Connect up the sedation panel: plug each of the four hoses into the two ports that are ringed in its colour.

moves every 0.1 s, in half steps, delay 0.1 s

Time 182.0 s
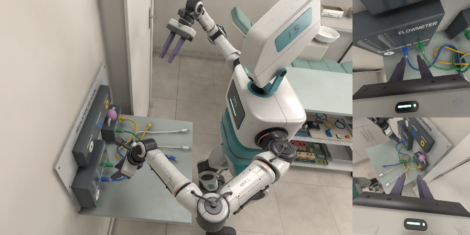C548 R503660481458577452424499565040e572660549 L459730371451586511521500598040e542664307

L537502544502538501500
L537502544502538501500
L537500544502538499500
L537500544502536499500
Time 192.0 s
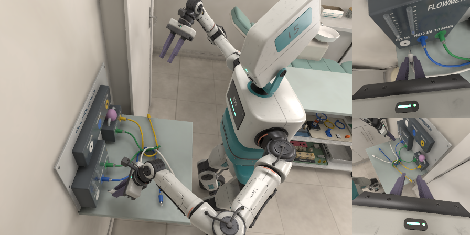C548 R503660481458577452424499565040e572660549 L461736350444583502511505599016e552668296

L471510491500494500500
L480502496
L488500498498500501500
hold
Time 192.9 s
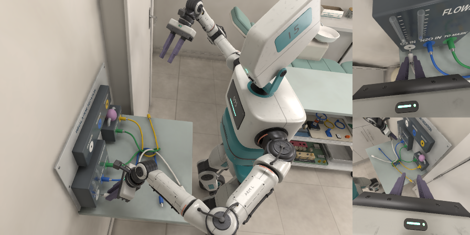C548 R503660481458577452424499565040e572660549 L454739348443582499505505600016e548670300

L477498499499502502500
L477496499501502504500
L475494499
L469492499500500506500
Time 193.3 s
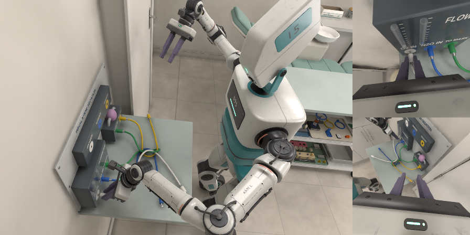C548 R503660481458577452424499565040e572660549 L450739348443582500506504600016e547671302

L469488499499500510500
L463486499500502513500
L459484498500502513500
L463484499
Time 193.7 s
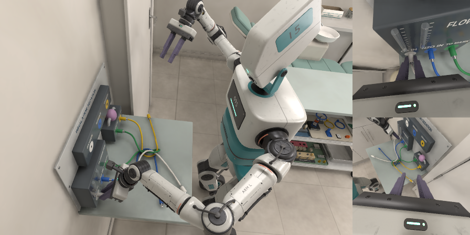C548 R504660480458577452424499565040e572660549 L448739348443582501506503600017e546671303

hold
L473488498499500510500
L484492497498500506500e501490498
L496498499497500503500
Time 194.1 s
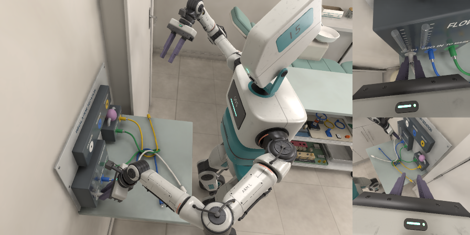C548 R504660481458577452424499565040e572660549 L448739348444583501506504600016e545671304

L507502498498502499500
L509504498
hold
L507504498499500498500
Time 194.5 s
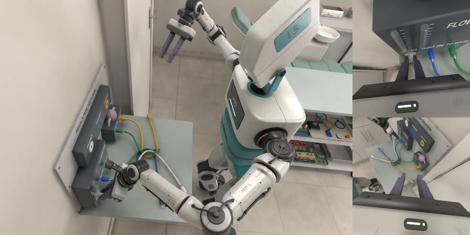C548 R503661481458577452424499565040e572660549 L448739348444583500507504600016e545670303

hold
L509504498
L500500500498500499500
hold
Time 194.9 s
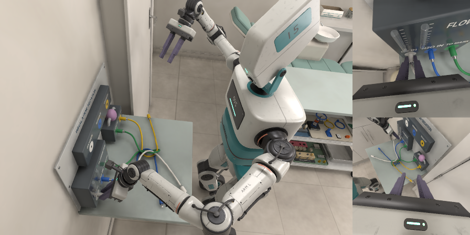C548 R503661481458577452424499565040e572661549 L448739348443582500506504600016e545670303

hold
hold
L500500500
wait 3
L500500500498500499524
L500500500500500500500
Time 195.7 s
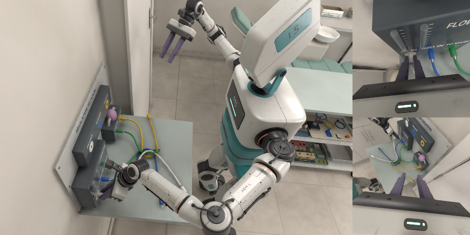C548 R503660481458577452424499565040e572661549 L448739348444583499506505600016e545670304

hold
hold
hold
L504498501
